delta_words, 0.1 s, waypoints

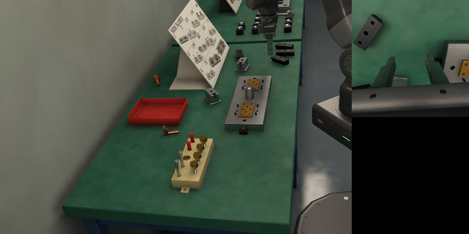R 279 724 1673, 0 100 -1, -17 -1 -98, 50. Base. Camera 830, -8 51 86, 99 15 0

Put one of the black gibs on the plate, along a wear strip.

R right 38 down 16 away 59 tipaway 1 cw 33 B500500500
